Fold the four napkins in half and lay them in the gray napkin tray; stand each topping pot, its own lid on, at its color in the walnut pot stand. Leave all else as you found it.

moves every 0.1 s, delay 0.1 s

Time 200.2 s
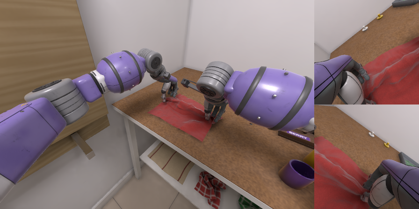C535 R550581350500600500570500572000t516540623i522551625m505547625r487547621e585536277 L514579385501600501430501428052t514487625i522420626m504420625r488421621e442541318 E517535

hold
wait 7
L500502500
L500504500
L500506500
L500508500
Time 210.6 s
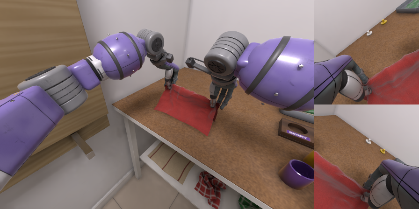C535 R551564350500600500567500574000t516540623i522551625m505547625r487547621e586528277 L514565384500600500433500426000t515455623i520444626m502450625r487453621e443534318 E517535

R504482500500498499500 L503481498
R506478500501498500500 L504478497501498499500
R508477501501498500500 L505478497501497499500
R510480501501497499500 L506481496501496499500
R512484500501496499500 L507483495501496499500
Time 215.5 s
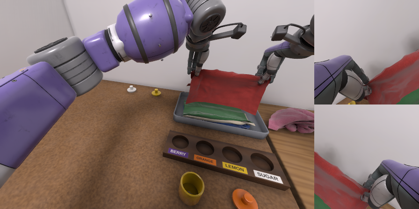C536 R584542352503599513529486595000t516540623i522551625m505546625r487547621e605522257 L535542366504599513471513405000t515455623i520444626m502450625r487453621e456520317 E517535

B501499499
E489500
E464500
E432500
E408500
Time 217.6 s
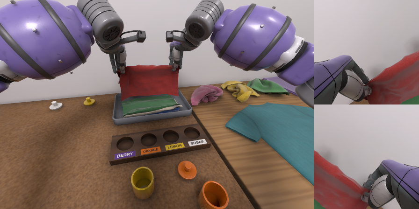C535 R516542383494597525481475595000t516540623i522551625m505546625r487547621e582525306 L467542373495597525519526405000t515455623i520444626m502450625r487453621e421522287 E489535

R497505515509500501500 L497503515509499501500
R497505516508500501500 L497503515509499501500
R496506516508500502500 L496504515508500502500
R496507515507500502500 L496506516507500502500
R497508516507500502500 L497507516507500501500
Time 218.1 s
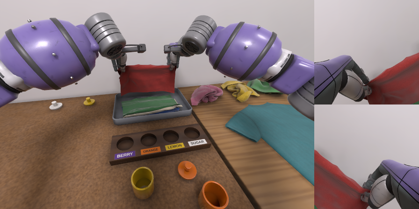C535 R514545392492592539481460590000t516540623i522551625m505546625r487547621e581529306 L465544382492591540519540410000t515455623i520444626m503450625r487453621e421526287 E489535

R497510517507499501500 L497509516506500501500
R497512517506499501500 L497510516506500501500e504505502
R497512515505500501500 L496510515505500501500
R497511512504500501500 L497509512504500501500
R497509509503500501500 L498508509503500500500
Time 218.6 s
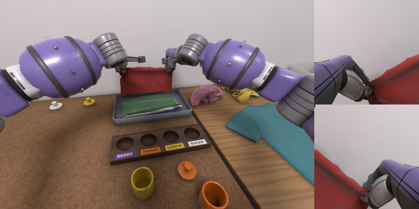C535 R512551401490587548481451585000t516540623i522551625m505546625r487547621e578534307 L463548390490587548518550415000t515455623i520444626m503450625r487453621e423529288 E489535

R499506507 L499506506502500500500
R500503504 L499503503
R500500501501500500500
hold
hold
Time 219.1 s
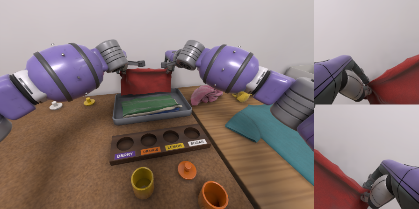C535 R512553403489586551482448584000t516540623i522551625m505546625r487547621e577537308 L462551393490586550518552416000t515455623i520444626m503450625r487453621e424531289 E489535

hold
hold
hold
R499500500 L499499500
hold
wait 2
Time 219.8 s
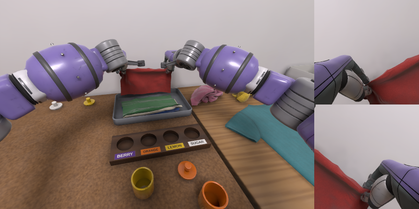C535 R511553403489586551482448584000t516540623i522551625m505546625r487547621e577537308 L462550393490586550518552416000t515455623i520444626m503450625r487453621e424531289 E489535

hold
R500502499e502496500 L500502498500499500500
R500504498500499500500e503499499 L500504496
R501505496e505501498 L501505494500499500500
R502507494500499500500e506505497 L502506493
R502510492e508506496 L502510491500499500500
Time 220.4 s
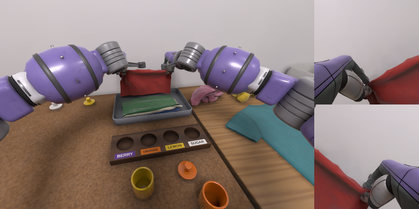C535 R512554402489586551481448583000t516540623i522551625m505546625r487547621e578536308 L462552391489586550519552416000t515455623i520444626m503450625r487453621e423532289 E489535

R502512491500499500500 L502511490
R502514489 L502514488
R503514487 L502514487
R503513486500501500500 L502515487
R504513485 L503514487500501500500
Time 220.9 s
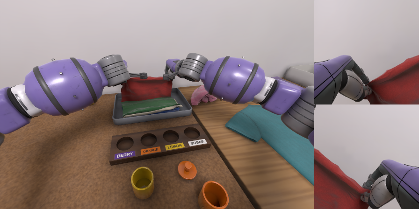C535 R513561396488586550480448583000t516540623i522551625m505546625r487547621e582540305 L463558385489586550520552417000t515455623i520444626m503450625r487453621e420536287 E489535

R504512485500501500500 L503514487e492505495
R504511485499502500500 L503513486500501500500
R503510484 L503512486500502500500
R503511484500501500500 L503513487
R504511484500501500500 L502514487499501500500
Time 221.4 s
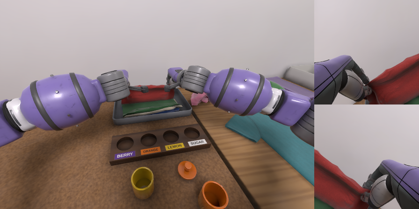C535 R515567388489586550482449584000t516540623i522551625m505546625r487547621e587544302 L465566377490585551517552416000t515455623i520444626m503450625r487453621e416540284 E489535

R503510484500501500500 L503513487499501500500
R503510484500501500500 L503513486
R503510485499501500500e507501495 L503513486500501500500
R504509487 L503512487
R503509487499501499500 L502512488499501500500
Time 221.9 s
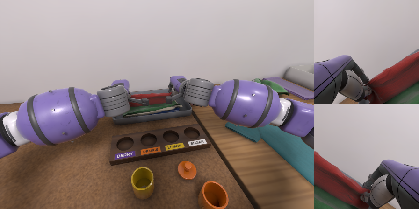C535 R516573379490586550484449584000t516540623i522551625m505546625r487547621e592546298 L467573370491586551516551416000t515455623i520444626m503450625r487453621e413544282 E489535

R502508489 L502510490e495501497
R502506491 L501509491
R502504493499500500500 L501506494499501500500
R501503495 L501504496
hold
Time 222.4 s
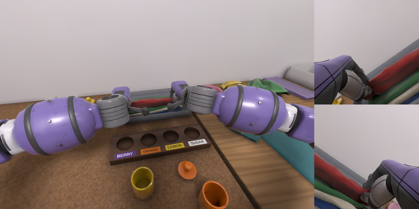C535 R518576374491587549484450585000t516540623i522551625m505546625r487547621e594547296 L468577366491586550515550415000t515455623i520444626m503450625r487453621e411546280 E489535

L500501499
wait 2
Rt504532484i497478489m501489494 Lt505469482
Rt502522490i498487493m500497496r500505501 Lt503479489i500516493m502504496r500495501
Rt500502498i499505499m500511499r499515501 Lt501501498i501500498m501491499r499485501
Rt499487501i499514500m500520501r500517501 Lt499517502i500489500m501483501r499482500
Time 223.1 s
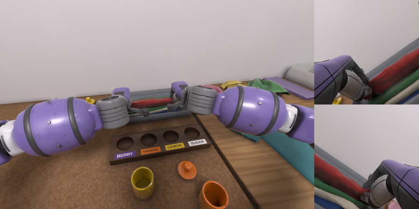C535 R518576374491587549484450585000t516540623i522551626m504546625r487548622e594548296 L468577365491587549515550415000t516455623i520444626m503450625r487452622e411546280 E489535

Rt499483502i498516500m500516500r501511499 Lt499521502i500487500m501483500r501488499
Rt499484503i499513501m500513501r501509499 Lt499519502r501491499
Rt500493501i500506500m500505500 Lt500508501i500496500m500496500r501495500
Rt500499500i500501500 Lt500501500
Lm500501500
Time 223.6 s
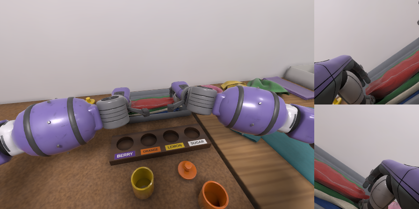C535 R518576374491587549484450585029t515525625i521569626m504568625r488567621e594548296 L468577365491587549515550415030t515476624i521431625m504431625r488432621e411546280 E489535

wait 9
R500500499 L500499500
R501497498499500500500 L501497498499500500500
R501494496498500500500 L501493495497499499500
R502488493496500499500 L501488493496499499500
R503485491494500499500 L501484491494500499500
